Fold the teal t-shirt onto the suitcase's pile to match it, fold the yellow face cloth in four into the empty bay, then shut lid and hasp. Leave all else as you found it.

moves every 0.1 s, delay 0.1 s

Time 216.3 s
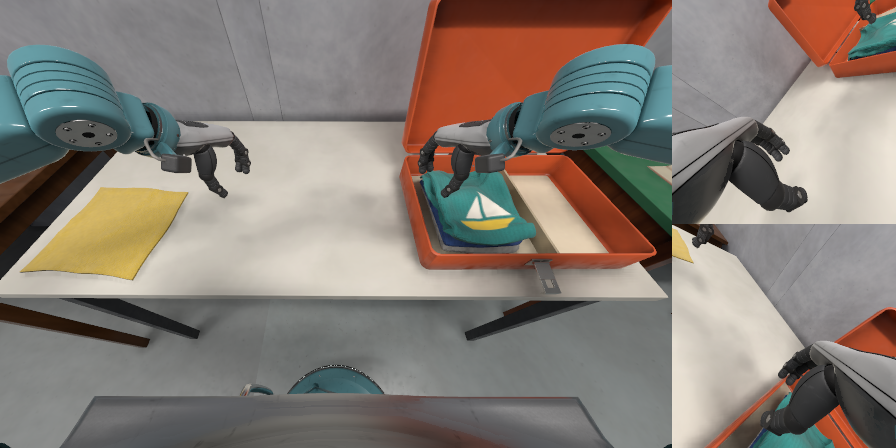C555 R549575330498600504466496594051t515514625i522580626m504580625e627529271 L452575330502600504466504406051t515486625i521420626m504420626e382540271 E500554

B498573499
B498574499
B498574500
B498573500
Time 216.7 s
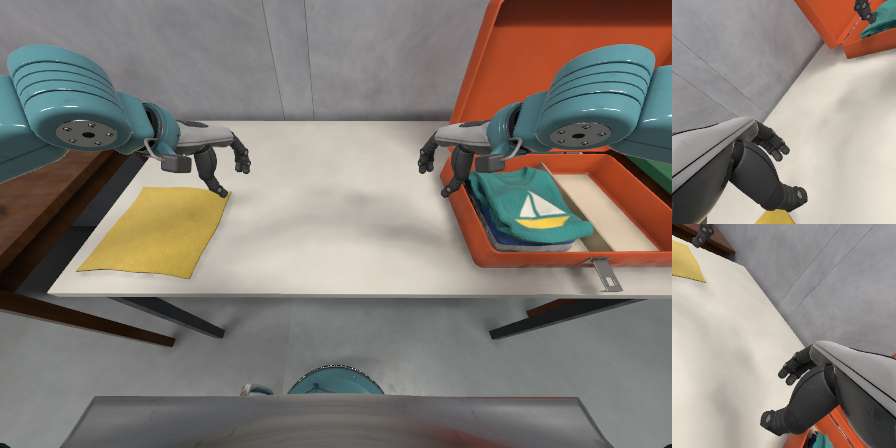C555 R549575330499600504466496594051t515514625i522580626m504580625e627529271 L452575330502600504466504406051t515486625i521420626m504420626e382540271 E500554

B498572499
B498572499
B498570500
B498568500
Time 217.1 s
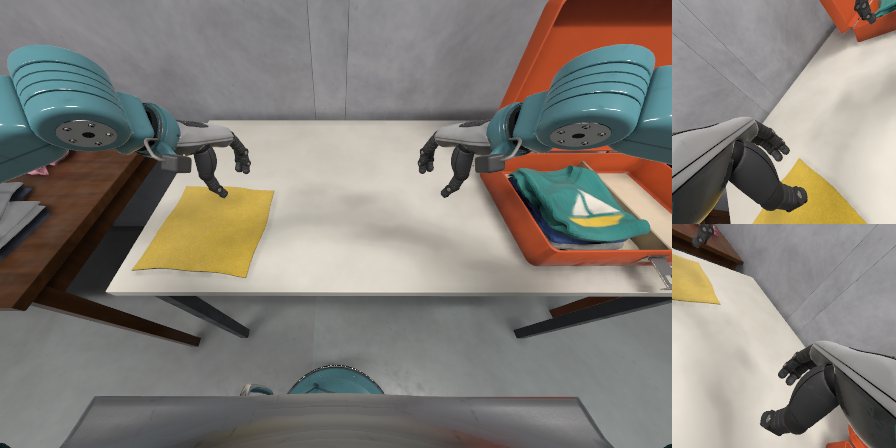C555 R549575330499600504466496594051t515514625i522580626m504580625e627529271 L452575330502600504466504406051t515486625i521420626m504420626e382540271 E500554

B498566500
B498564499
B499561499
B499558500
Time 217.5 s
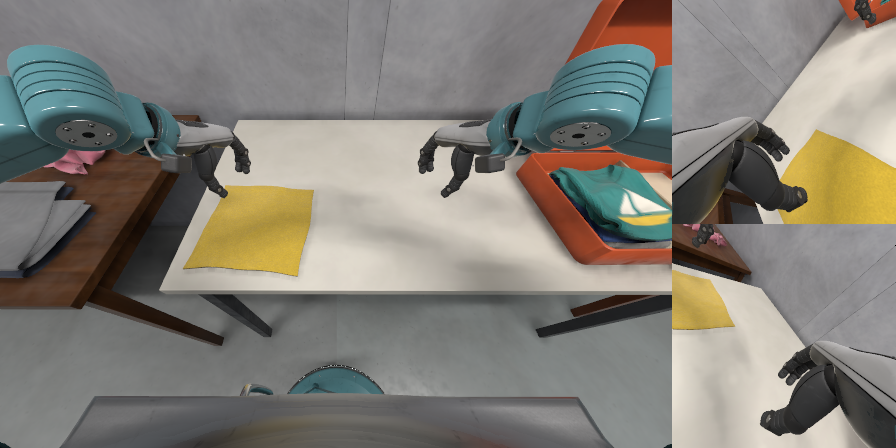C555 R549575330499600504466496594051t515514625i522580626m504580625e627529271 L452575330502600504466504406051t515486625i521420626m504420626e382540271 E500554

B498555500
B498551500
B499547500
B499543500
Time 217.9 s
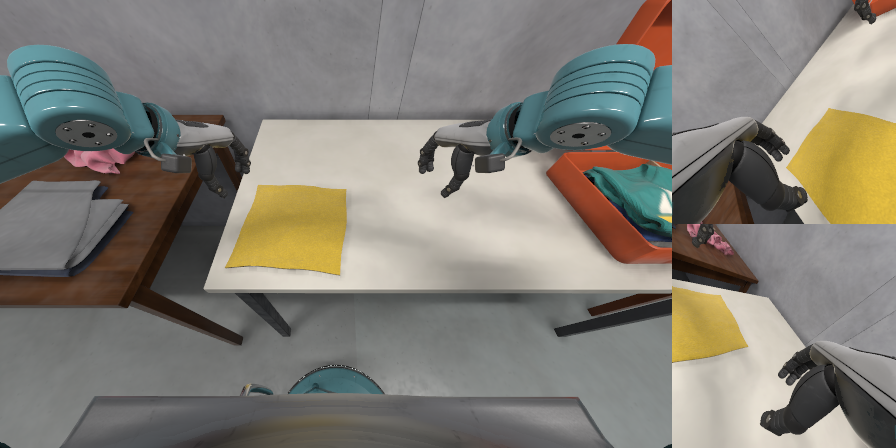C555 R549574330499600504466496594051t515514625i522580626m504580625e624529271 L452575330502600504466504406051t515486625i521420626m504420626e378540271 E500554

B499539499
B499535499
B499530500
B499525500
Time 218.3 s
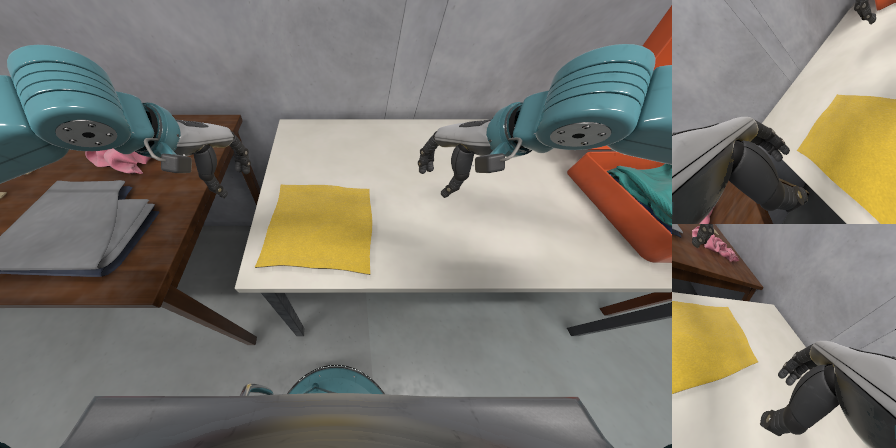C555 R549575330499600504466496594051t515514625i522580626m504580625e624529271 L452575330502600504466504406051t515486625i521420626m504420626e378540271 E500554

B499520500
B500516500
B500510500
B500505500
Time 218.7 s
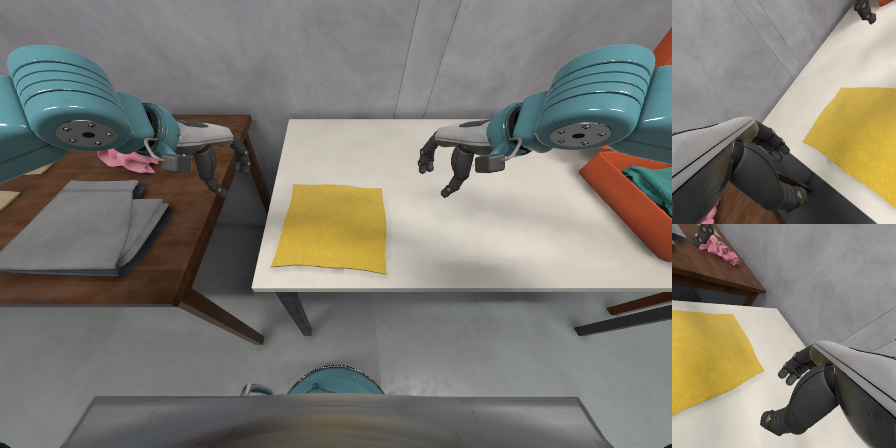C555 R549574330499600504466496594051t515514625i522580626m504580625e624529271 L452575330502600504466504406051t515486625i521420626m504420626e379540271 E500554

hold
hold
hold
hold
R496503501500501500500 L504503502500499500500
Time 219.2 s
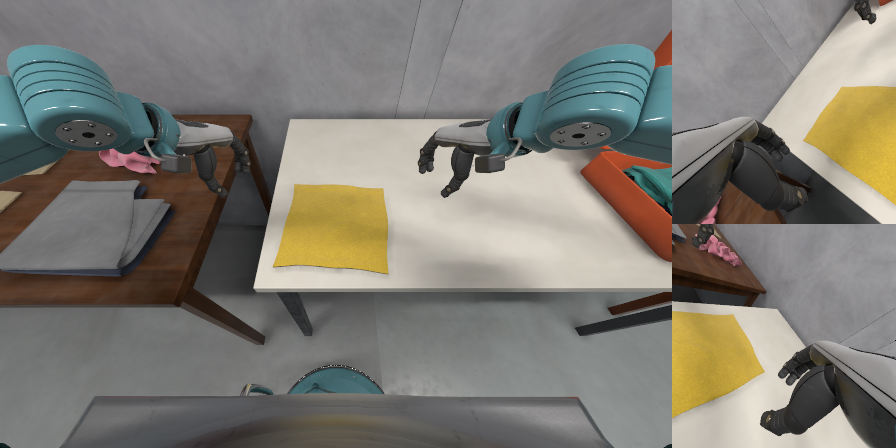C555 R549575330499600504466496594051t515514625i522580626m504580625e623529271 L452575330502600504466504406051t515486625i521420626m504420626e378540271 E500554

R492507503500503500500 L509506504500498500500
R488510504500504500500 L512510507500498500500
R487511505500504500500 L514511508500497500500
R486513505500505500500 L515513508500497500500
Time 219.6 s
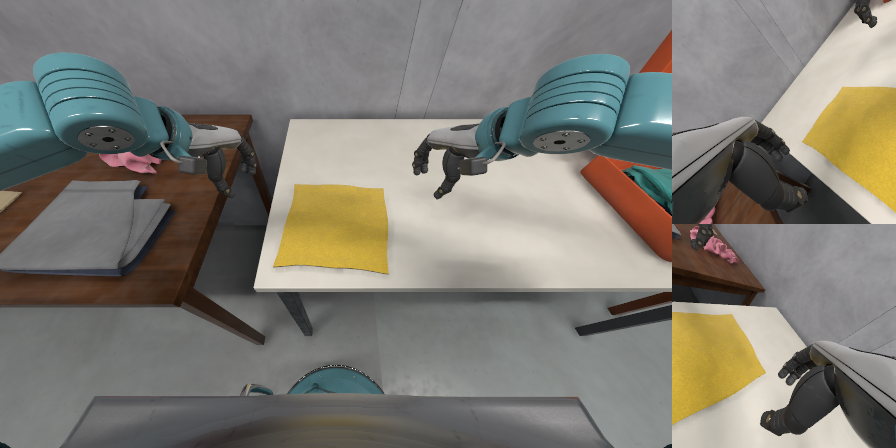C555 R546577331499600504469496595051t515514625i522580626m504580625e621529274 L455577331502600504468504405051t515486625i521420626m504420626e381541274 E500554

R485515505500506500500 L516514508500497500500
R484517505500507500500 L516516508500496500500
R483518505500507500500 L516517509500495500500
R484519505500507500500 L516519508500495500500
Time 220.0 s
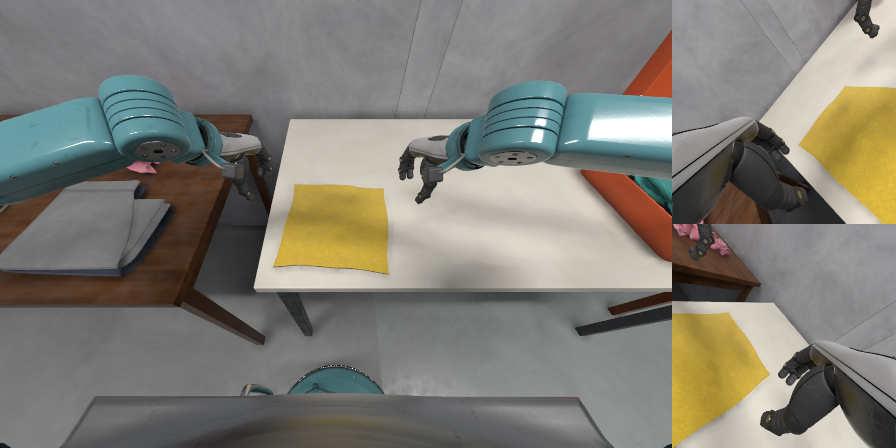C555 R540583333499600503477497597051t515514625i522580626m504580625e615532281 L461583335501600503473503404051t515486625i521420626m504420626e387545281 E500554

R485520505501507500500 L516520508501496500500
R486521505501507500500e481508515 L515521508501496500500
R487522504500507500500 L513522507500495500500
R489522504500508500500 L511522506500495500500
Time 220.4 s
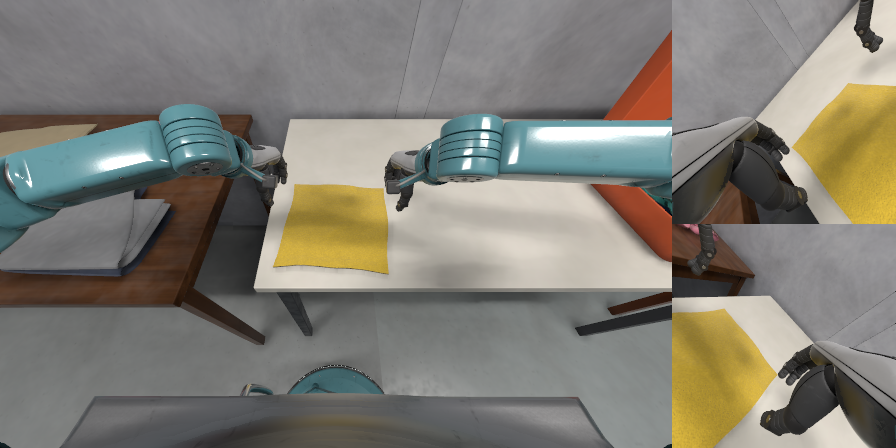C555 R533592335499600504488496599051t515514625i522580626m504580625e607536289 L468591338501600504479504402052t515486625i521420626m504420626e394550286 E500554

R491523503500508500500 L510523505500496500500
R492523502500507500500 L508523504500496500500e511510506
R494522502500507500500 L506523503500495500500e510509504
R496521501500507500500 L504521502501495500500
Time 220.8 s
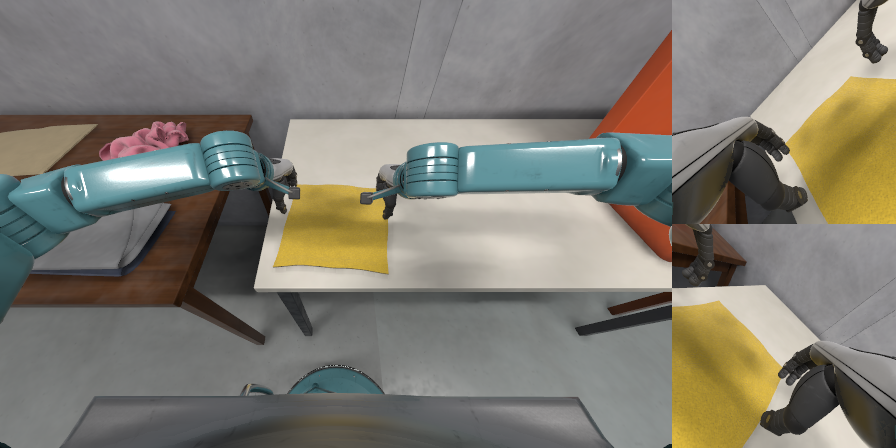C555 R529603336500600503500497600051t515514625i522580626m504580625e599542294 L473602340501600503487503401052t515486625i521420626m504420626e400555290 E500554

R498521500500507500500 L503521501501496500500
R499521500 L501521500500498500500
R500519501 L500520500
R500518500e497507501 L500518500
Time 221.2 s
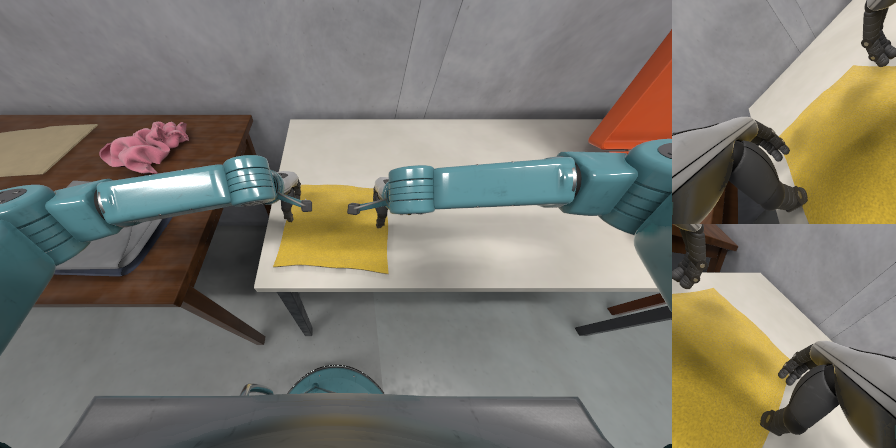C555 R528611337500600503508497600051t515514625i522580626m504580625e596547295 L474610341500600503492503400052t515486625i521420626m504420626e402560289 E500554

R500516500501500500500 L500516500
R500514500 L500514500
R500511500 L500512500
R500507499 L500507500
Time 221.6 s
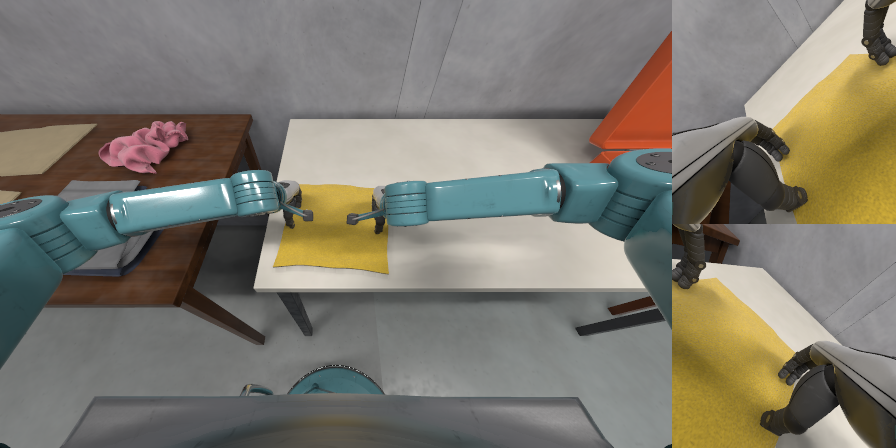C555 R528617337500600504508496600051t515514625i522580626m504580625e595550295 L474617341500600503492503400052t515486625i521420626m504420626e403563288 E500554

hold
R500503500
Rt501499500 Lt501500500
Rt501500500 Lt501499500i500501500m500501500
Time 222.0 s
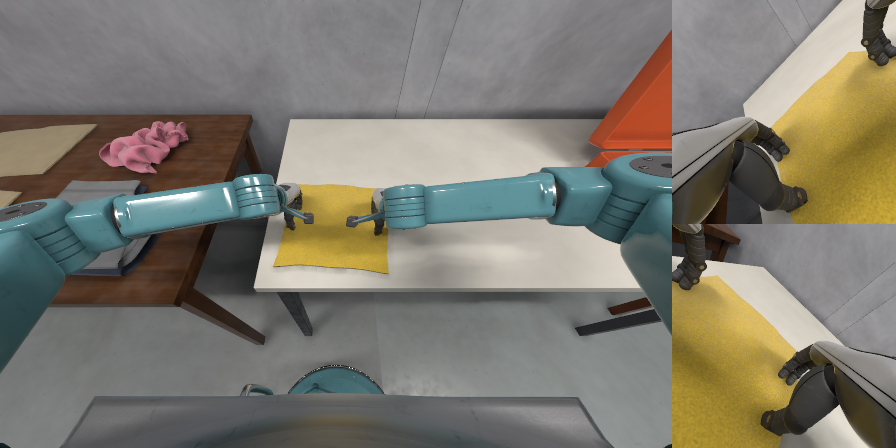C555 R528618337500600504508496600051t514514624i522580626m504580625e595551295 L474618341500600503492503400052t515487624i521420626m504420626e403564288 E500554

Rt501506500i499496500m500498500 Lt501493499i500504499m500503499
Rt501513499i499492499m500496499 Lt501487499i500508499m500505499
Rt502519497i499488498m500494498 Lt501483498i500511499m500506499
Rt502520496i500488498m500493498 Lt501483497i500510499m500506499
Rt501513498m500493500 Lt501489498i500508499m500506499
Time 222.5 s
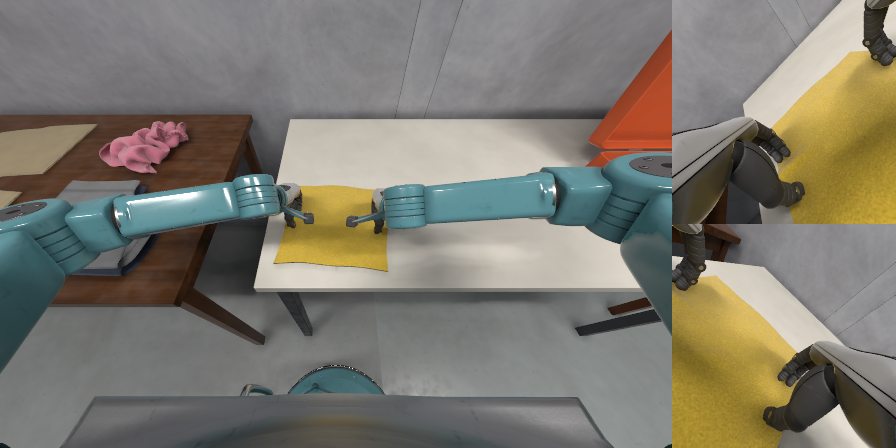C555 R528618337500600504508496600037t515523624i521573625m504577624e595551295 L474618341500600503492503400036t515477624i521427625m505425625e403564288 E500554

Rt500503500i500497500 Lt500497500i500504500m500505500
Rt499497502i500500501 Lt500502501i500501500
Rm500498500 Lt500503501
Rt499494501i500502500m500500501 Lt500505501i500498500m500499500
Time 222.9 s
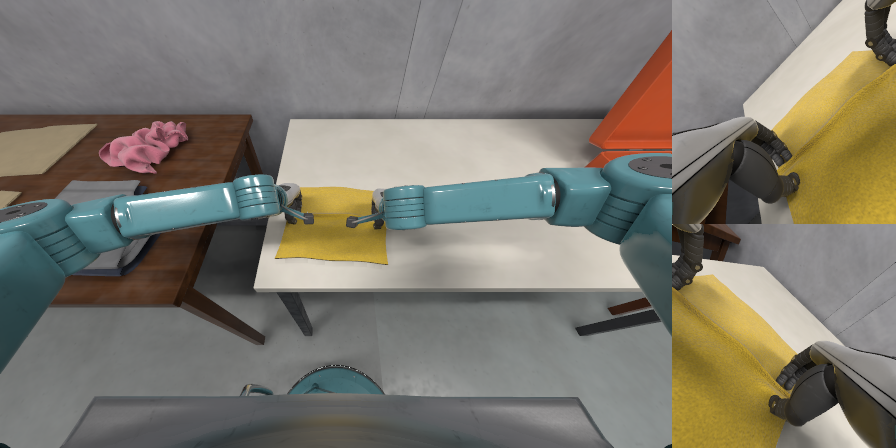C555 R528619337500600504508496600020t516533623i521566624m504570624e595551295 L474619341500600504492504400021t516469622i521434624m505431624e403564288 E500554

Rt499490502i500506501m500502501 Lt499509502i500495501m500497501
Rt499487502i500508501m500504501 Lt499511502i500493501m500495501
Rt500488501m500504500 Lt499510501i500493501
Rt500489501i501504500m500504500 Lt500509501m499496501
Rt500490501 Lt500508500i500496500m499497500
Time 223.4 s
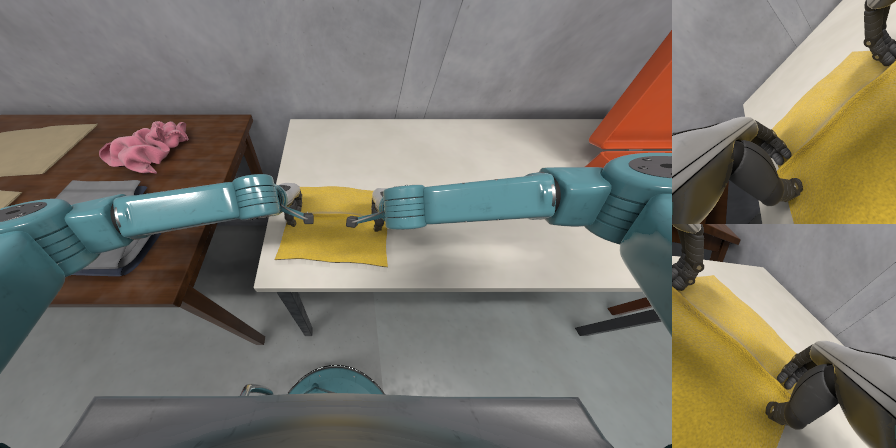C555 R528618337500600504508496600033t515525624i521573625m504573625e595551295 L474618341500600503492504400034t515476624i521427625m505427625e403564288 E500554

Ri500501500 Lt500508501
Rt500497500i500498500m500498500 Lt500502501i500501500m500501500
Rt501506500i500496500 Lt501491499i500506499m500503499
Rt501516497i500491499m500495499 Lt502479496i499513498m500507499
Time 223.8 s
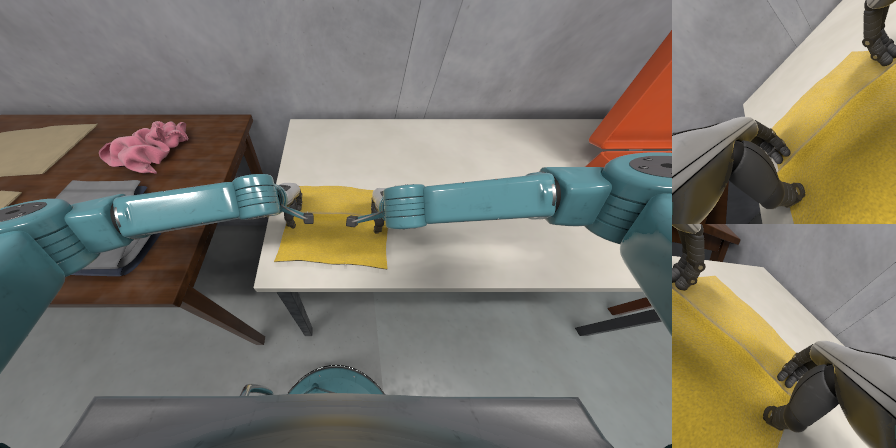C555 R528618337500600504508496600039t515520624i521574625m504575625e595551295 L474618341500600503492503400041t515481624i521424625m504425625e403564288 E500554

Rt502524494i499487497m500493498 L500502500t503469491i499518496m501510498
Rt502519495 Lt502479494i500513497
Rt500506499i500496499m500496500 Lt500494498i500505499
Rt499496502i500501501 Lt499502502i500501501m500502501
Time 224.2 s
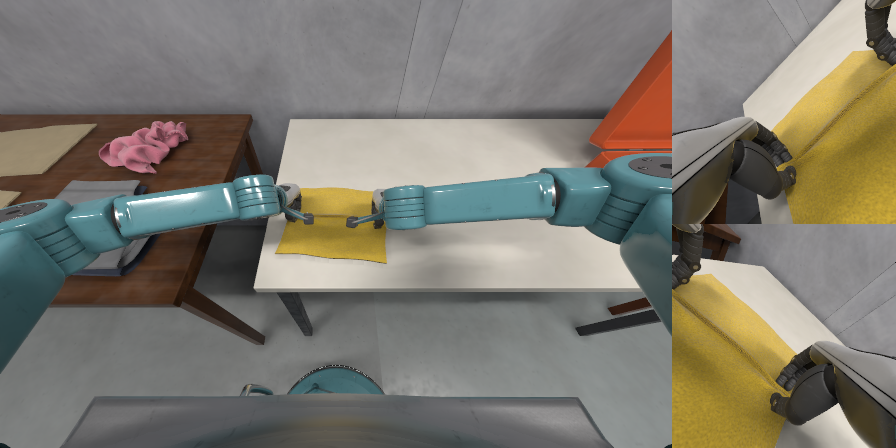C555 R528619337500600504508496600010t517540620i521562623m504568623e595551295 L474619341500600503492503400007t517458620i521439623m505434623e403564288 E500554

Rt499495502i500502501m500500501 Lt499503502i500500501
R500500500t499491502i500504501m500501500 Lt499508503i500497501m499498501
Rt499488503i500506502m500503501 Lt499514503i500493501m500495501
Rt499488503i500506502 Lt499515503i500492502
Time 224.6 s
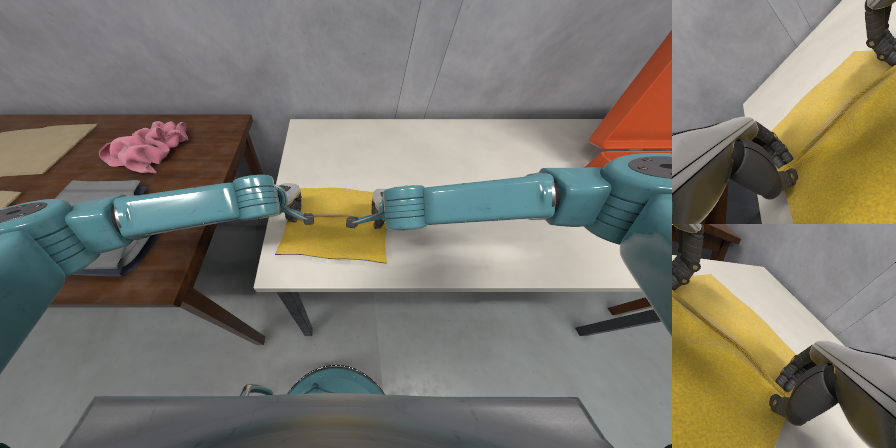C555 R528619337500600504508496600017t516534622i521565624m504568624e595551295 L474619341500600503492503400013t516463622i521437624m504435624e403564288 E500554

Rt500489502i500505501m500503501 Lt499513502i500493501m500495501
Rt500491501i501504500 Lt500511501i501495501m500496501
Rt500492501 Lt500509500i501496500
Rt500493501
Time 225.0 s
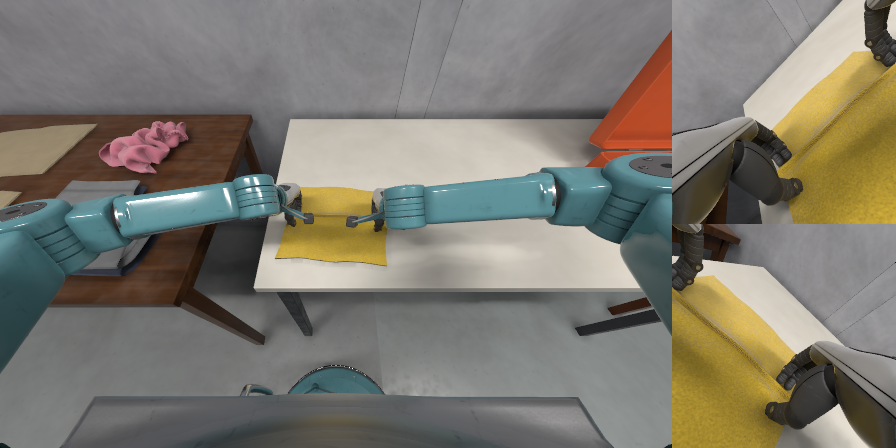C555 R528618337500600504508496600031t515525624i521571625m504571625e595551295 L474618341500600503492504400032t515476624i521429626m504429625e403564288 E500554

Rt500502500i500498500m500499500 Lt500497500i500503500m500501500
Rt501512498i499492499m500496499 Lt501484498i499510498m500505499
Rt502522494i499486497m500493498 Lt503471492i499518495m500509497
Rt502525492i499485495m500492497 Lt504465486i499522492m500512495
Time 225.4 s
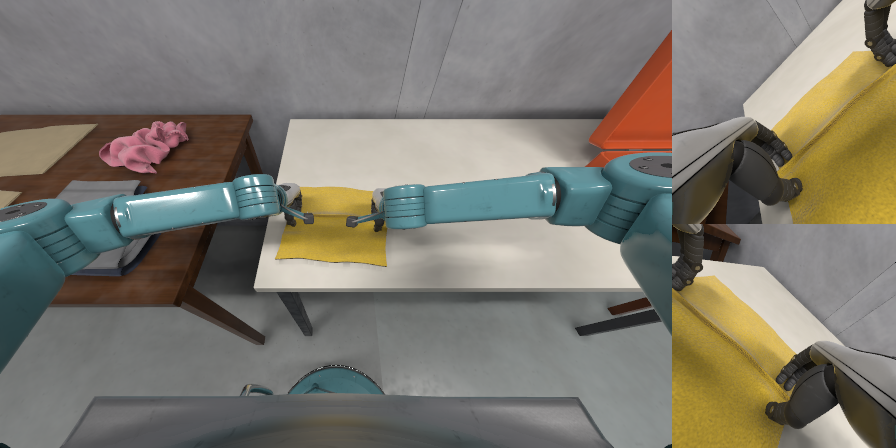C555 R528618337500600504508496600023t515529624i521567625m504568625e595551295 L474618341500600503492503400022t515470623i521435624m504432625e403564288 E500554

Rt502520493i500487496m500492498 Lt503476490i499516495m500509497
Rt501509497i500493498m500496499 Lt501488495i500509497m500504499
Rt501513495i500489497m500496499 Lt502486495i500511497m500504500
Rt501511496i499490497 Lt501489496i500510497
Rt501513495i499488496m500495499 Lt501488495m500505499
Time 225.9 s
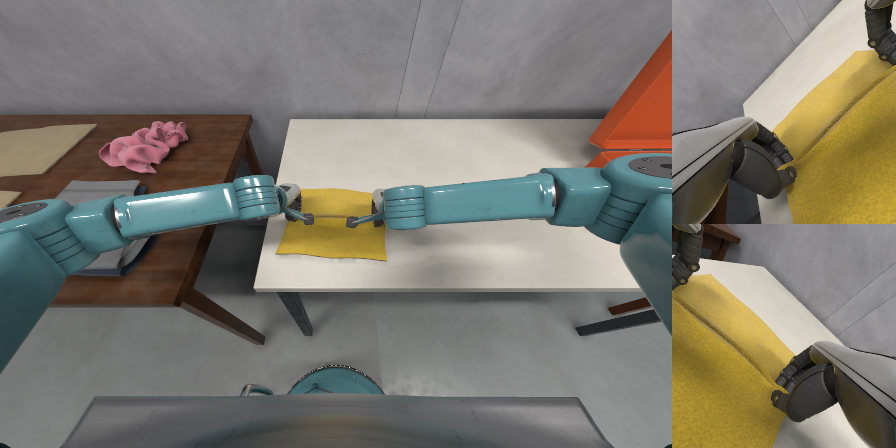C555 R528619337500600504508496600004t517542621i521560624m504561623e595551295 L474619341500600503492503400004t517459621i521440623m504438623e403564288 E500554

Rt501512496i499489497 Lt501489496i499510497
Rt502519491i500484494m501493498 Lt501484493i499514495m500506498
Rm501494498 Lt502483493m500506498
Rt503526486i499479491m501491497 Lt503472486i499521491m500510496
Rt503527486i498479491 Lt504470483i499523489m501511495
Rt504530483i500476489m500490496 Lt504469483i499524489
Rt505531482i503475489m500490496 Lt505469482m501511495
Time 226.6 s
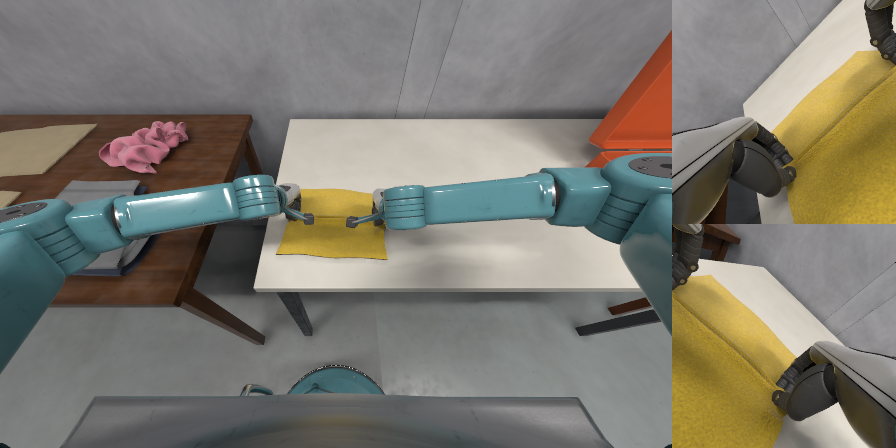C555 R528619337500600504508496600001t515542621i516559624m505557623e595551295 L474619341501600503492503400002t516458621i520441624m504441623e403564288 E500554

Rt506532482 Li498525488
Ri501474488m501489495 Lt503468481m500512495
Rt503533481i498474487
Rt503534480i498473487m500489495 Li497526488m500512495
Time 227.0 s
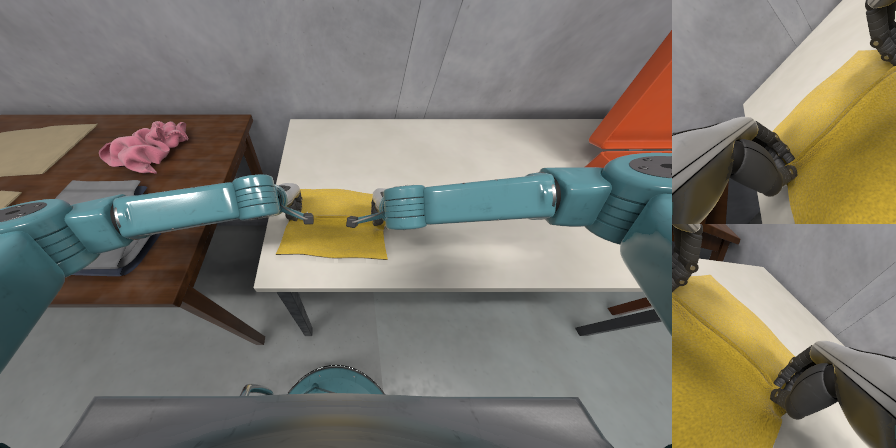C555 R528618337500600504508496600000t518542622i522559625m504555623e595551295 L473619341500600503492503400002t517458622i522441624m505442624e403564288 E500554

Lt504467481
hold
Li497527487m501512494
Rt504535480i499472486m502490495 Lt504466480m501513494
hold
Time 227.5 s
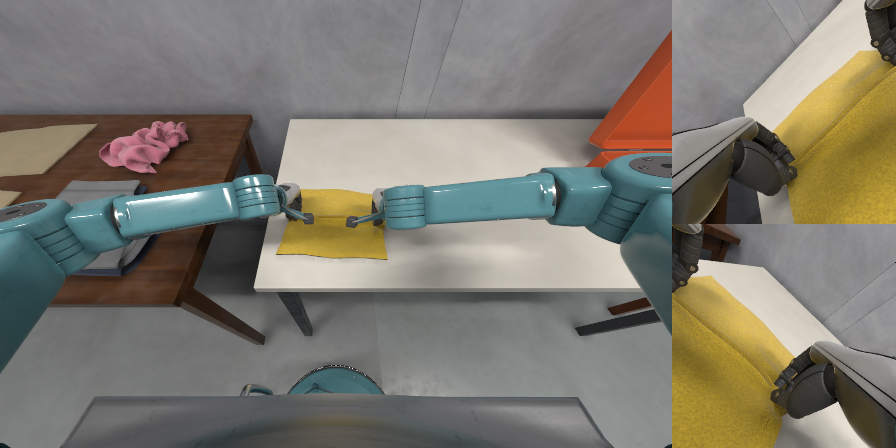C555 R528618337500600504508496600000t517542622i520558625m503554623e595551295 L474618341501600504492504400002t517458622i522441625m504442624e403564288 E500554

R501500500 L500500500t504465480
R500498500t503535479m501489495 L500497500
R500495500 L500494500
R500491500i498471485m501488494 L500491500i497528486e500493503
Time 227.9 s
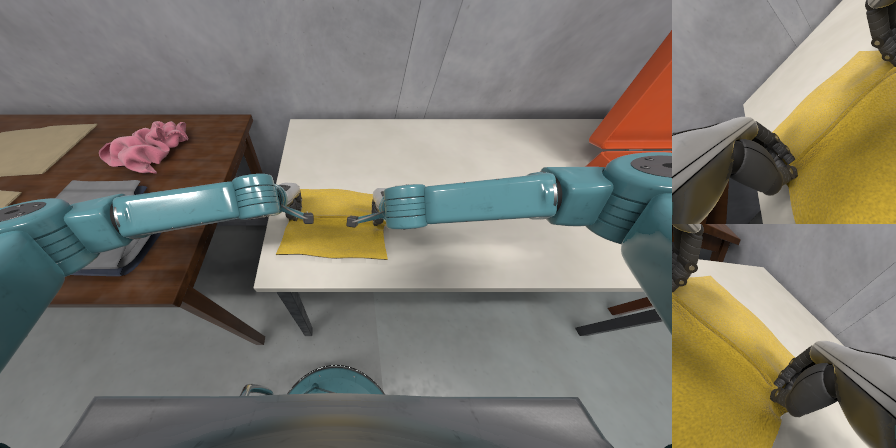C555 R528618337500600504508496600000t518543623i521559625m504555624e595551295 L474618341500600503492503400001t517458622i522441625m505443625e403564288 E500554

R500489501 L500489500t504465479e500491503
R500488501 L500488500m500513493
R500487500 L500487500
R500486500 L500486500
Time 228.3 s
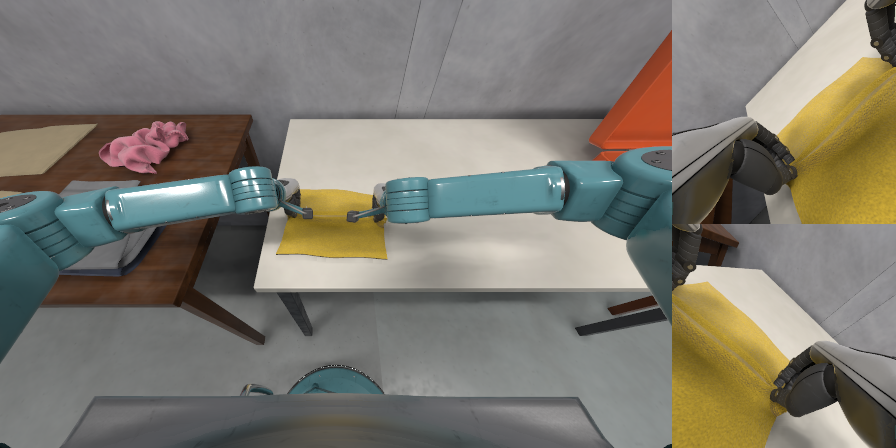C555 R528613337500600504508496600000t518543623i522559625m505554624e596548295 L473613341500600503492503400001t517458622i521441625m504443624e402560289 E500554

R500485500 L500485500
R500484500 L500484500
R500484500e501488501 L500484501
R500484500 L500484501
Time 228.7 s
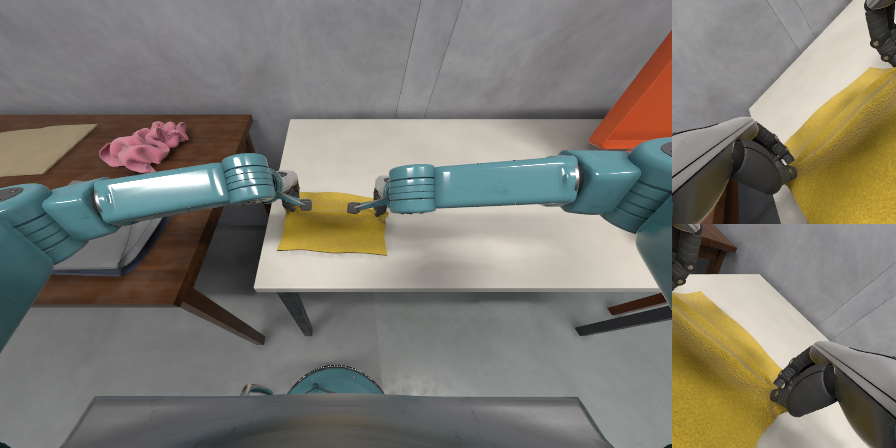C555 R528608337500600504508496600000t518543623i522559625m505554624e597546295 L474607341501600503492503400001t517458622i521441625m503443624e402558290 E500554

R500484500 L500484500
R500483500 L500483500
R500483500 L500483500
R500483500 L500484500
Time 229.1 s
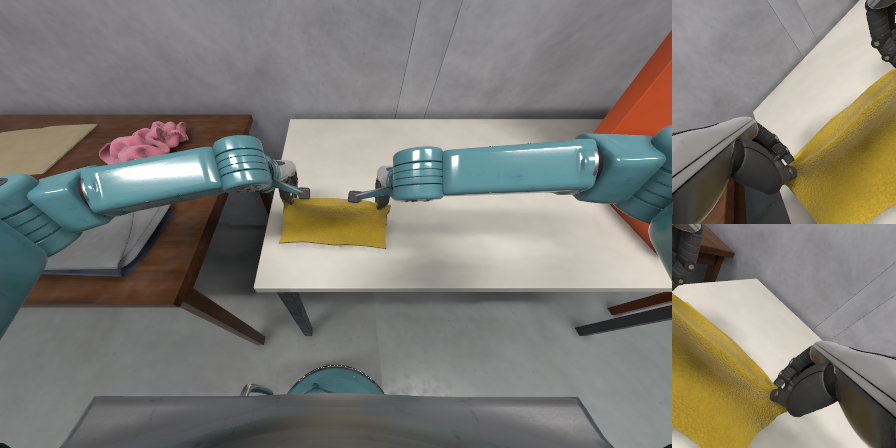C555 R528601337500600504508496600000t518543623i522559625m505554624e597541295 L474600341500600503492503400001t517458622i521441625m503443624e401555291 E500554

R500485500 L500484500
R500485500 L500485500
R500485500 L500486500e499490502
R500486500 L500486500
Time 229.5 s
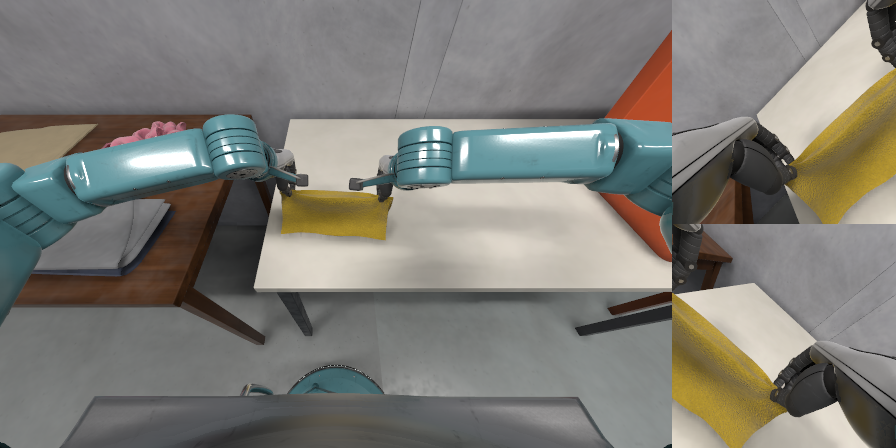C555 R528594337500600504508496600000t518543623i522559625m505554624e598538295 L474594341501600503492503400001t517458622i521441625m503443624e401552291 E500554

R500488500 L500488500
R500489500 L501489500
R500491500e499491500 L500491500
R500492500 L500491500
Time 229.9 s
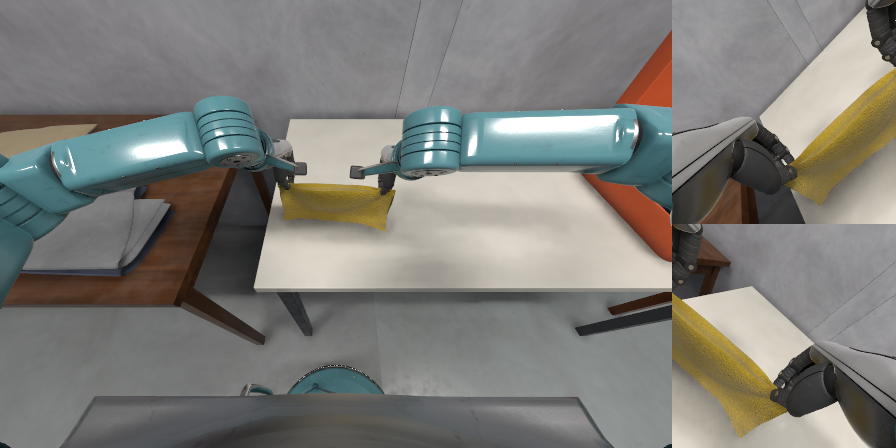C555 R528588337500600504508496600000t518543623i522559625m505554624e598535295 L474588341500600503492503400001t517458622i521441625m503443624e401549292 E500554

R500494500 L500494500
L500497500
hold
hold
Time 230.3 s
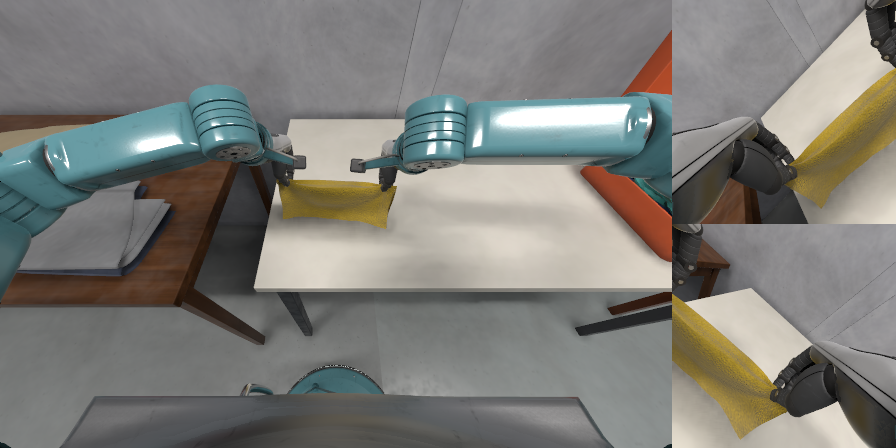C555 R528586337500600504508496600000t518543623i522559625m505554624e598533295 L474586341500600503492503400001t517458622i521441625m503443624e401548292 E500554

hold
hold
hold
hold
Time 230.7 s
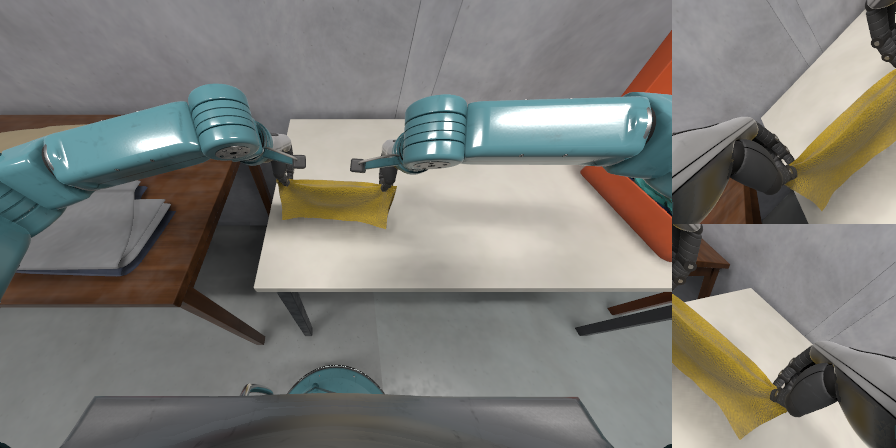C555 R528586337500600504508496600000t518543623i522559625m505554624e598533295 L474586341500600503492503400001t517458622i521441625m503443624e401548292 E500554

hold
hold
hold
hold
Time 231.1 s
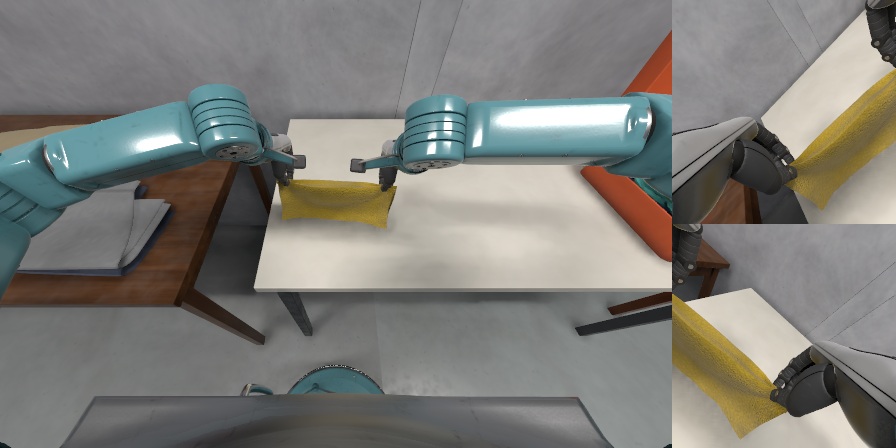C555 R528586337500600504508496600000t518543623i522559625m505554624e598533295 L474586341500600503492503400001t517458622i521441625m503443624e401548292 E500554

hold
hold
hold
hold
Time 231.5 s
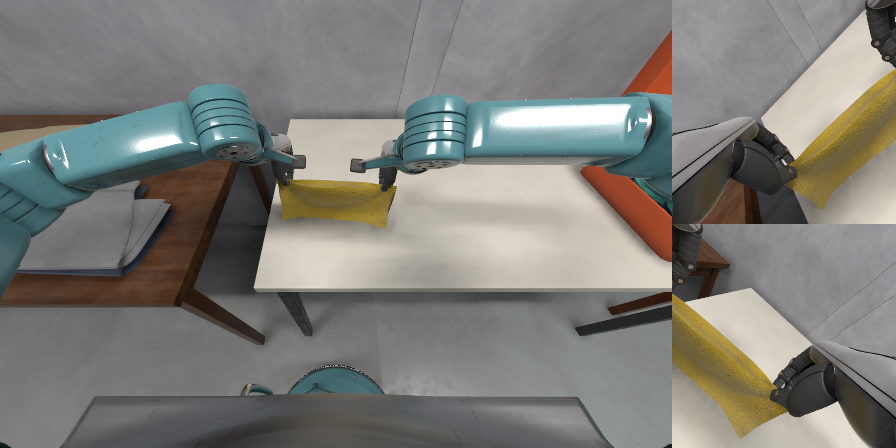C555 R528586337500600504508496600000t518543623i522559625m505554624e598533295 L474586341500600503492503400001t517458622i521441625m503443624e401548292 E500554

hold
hold
hold
R500500497500501500500 L500500499
R500500494500502500500 L501500498500502500500
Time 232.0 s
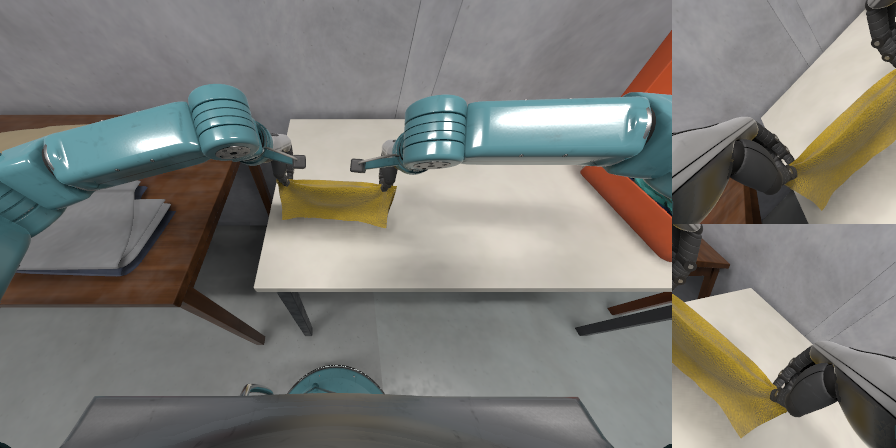C555 R528586337500600504508496600000t518543623i522559625m505554624e598533295 L474586341500600503492503400001t517458622i521441625m503443624e401548292 E500554

R499500492500503500500 L501500497500503500500
R499500491500503500500 L500501497500503500500
R500501491500503500500 L500501497500503500500
R500501491500503500500 L501501497500503500500
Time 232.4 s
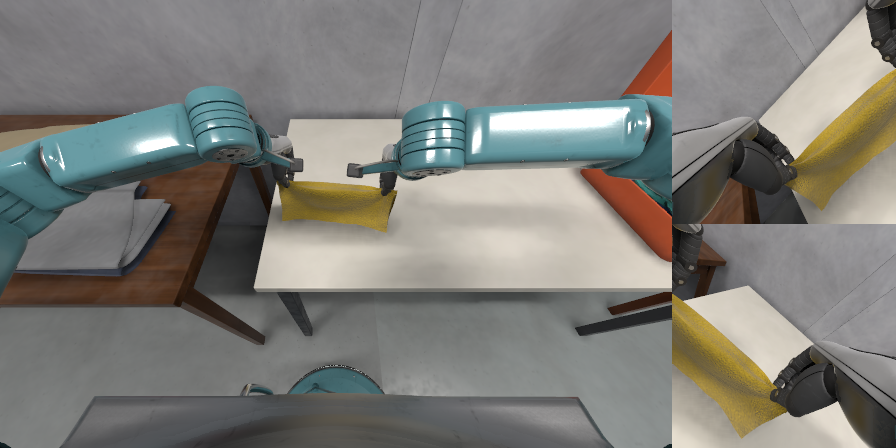C555 R528586333500600504512496599000t518543623i522558625m505555624e597533295 L474586340501600503488503401001t517458622i521441625m503443624e401548292 E500554

R500501491499504500500 L501501498500504500500
R500501491499504500500 L501501498500504500500
R500502492500504500500 L501502498500504500500
R500502492500504500500 L501502499500503500500
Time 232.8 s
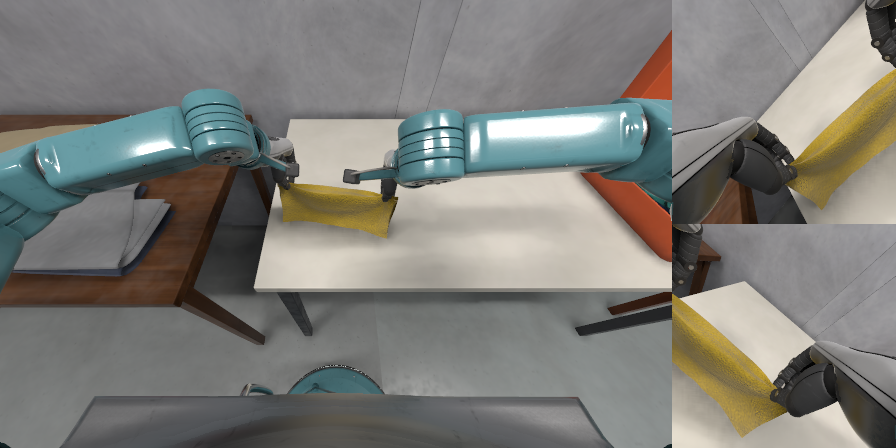C555 R528587329500600503518497598000t518542623i522558625m505555624e596534295 L474587339501600503482503402001t517458622i521441625m503443624e400548291 E500554

R500502493500503500500 L501502500500503500500
R500502494500503499500 L501503500500503500500
R500503495500503499500 L501503500500503500500
R500504496500502500500 L501503500
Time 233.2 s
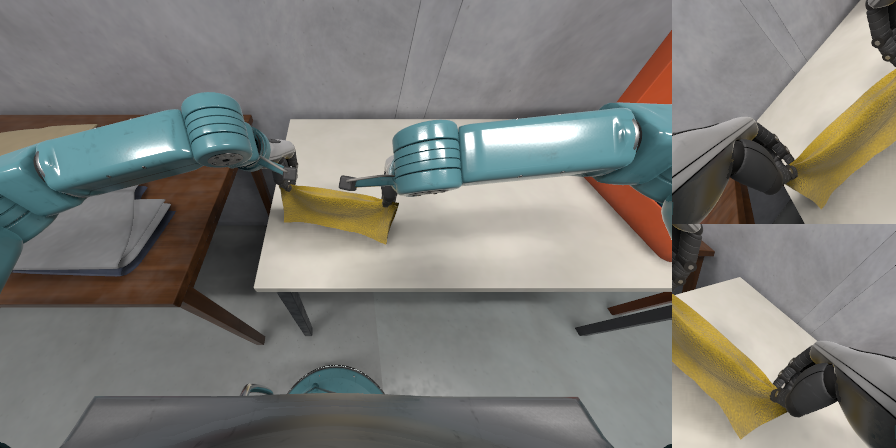C555 R528588327501600504522496597000t518542623i522558625m505555624e595535296 L475588339501600503478503403001t517458622i521441625m503444624e399549291 E500554

R501504497 L502503500500502500500
R502504499500501500500 L502504500
R502504501499501500500 L501505502
R501505504 L501505504499500500500i498529486
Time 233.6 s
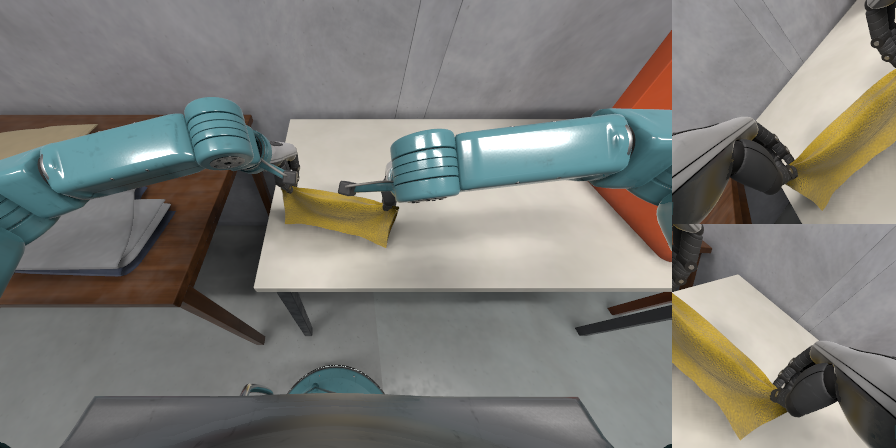C555 R528589326501600504524496597000t518542623i522558625m505555624e595536296 L475589339501600503476503403001t517458622i521441625m503444624e399549291 E500554

R502507507499500500500 L502506507
R503508509499500501500 L503507509499500501500t504464479
R503508511498500501500 L503508511498500501500i498529485m501513494
R502508513498500501500e500500500 L503509513
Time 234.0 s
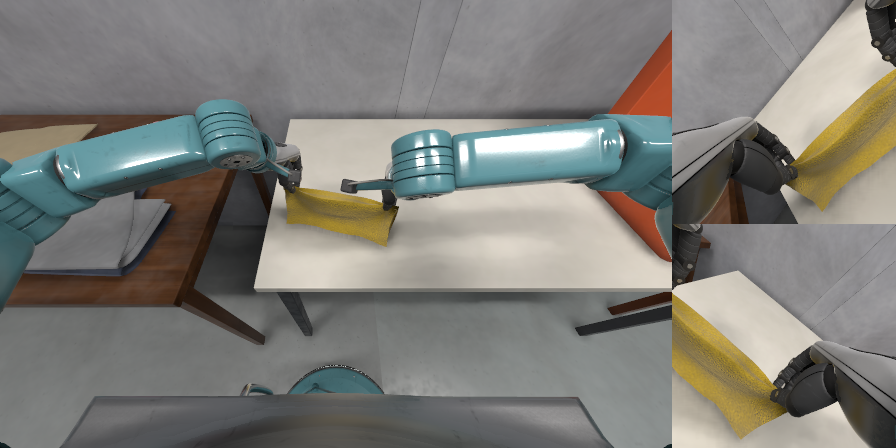C555 R529592329500600502524498597000t518542623i522558625m505555624e596537296 L476592342500600502476502403001t517459623i521441626m503444624e401551291 E500554

R503509514498500500500 L503509514498500500500
R503508514498500501500 L503509514497500500500t504463478
R503508513497500501500 L503508513
R503508512 L503508512498500501500e509499505
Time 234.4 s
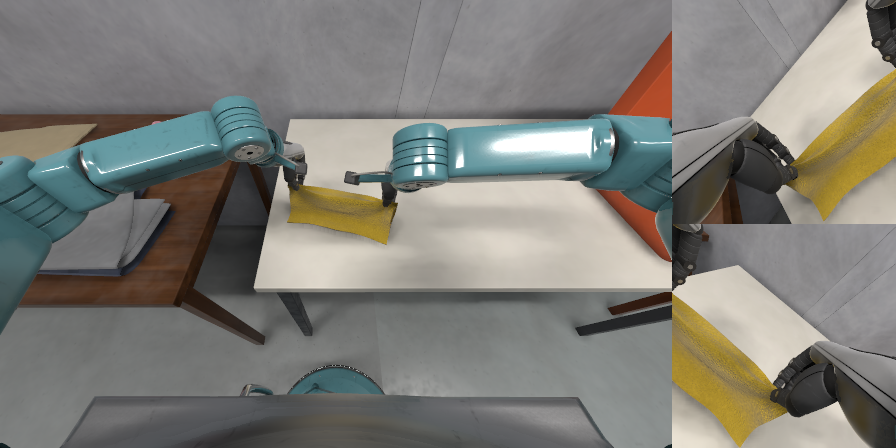C555 R530596334499600498524502597000t518542623i522558625m505555624e596538296 L477596347500600497476497403001t517459623i521441626m502445624e404552293 E500554

R503508512498500500500 L503508512498500501500e509498505
R503508512498500501500 L503508512498500501500i498530485
R503508513498500501500 L503508512498500500500
R503508513498500501500 L503508513498500500500
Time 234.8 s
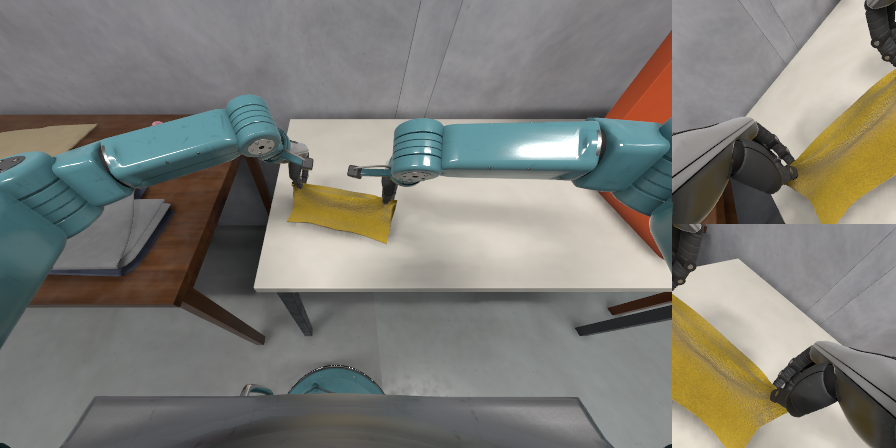C555 R532599339499600494524506597000t518542623i522558625m505555624e596539296 L479599352498600494476494403001t517459623i521442626m502445624e409552296 E500554

R503508513498500501500t503536478 L503508514498500501500t504462478m503512494
R504508513498500501500 L504508513498500501500
R504508512498500500500 L503508512m502513493
R503508512498500500500 L503508512499500500500
